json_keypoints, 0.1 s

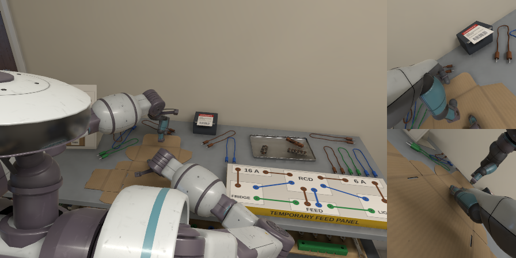R 761 -57 830, 17 -11 -98, 95 27 13, 36, tips 73 128 91, 37 178 119, 6 190 125. L 963 -12 910, -11 -1 -99, -99 -3 11, 31, tips 24 -23 136, 24 -94 137, 9 -55 93. Base. Camera -223 -279 1711, 85 9 -53, 12 -99 3
{"right": {"points": [740.6, -43.6, 947.8, 734.2, -64.1, 826.5, 787.4, -49.0, 833.9], "thumb": [72.6, 127.8, 91.5], "index": [37.4, 178.0, 118.9], "middle": [5.9, 189.9, 125.3]}, "left": {"points": [975.4, -10.8, 1029.4, 937.2, -12.9, 912.8, 988.0, -11.5, 907.3], "thumb": [23.8, -22.7, 136.0], "index": [24.3, -93.7, 137.4], "middle": [8.8, -54.6, 92.8]}, "base": [0.0, 0.0, 0.000]}

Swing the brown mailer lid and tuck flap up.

{"right": {"points": [751.5, -42.8, 933.2, 741.2, -64.6, 813.9, 779.9, -54.0, 815.4], "thumb": [72.2, 127.9, 91.6], "index": [39.5, 172.0, 124.9], "middle": [6.9, 180.9, 135.3]}, "left": {"points": [998.5, -7.0, 1011.4, 960.2, -9.5, 894.8, 1011.0, -7.6, 889.3], "thumb": [23.8, -22.1, 136.2], "index": [23.5, -93.1, 137.0], "middle": [8.8, -54.7, 92.8]}, "base": [-0.1, -0.1, 0.000]}
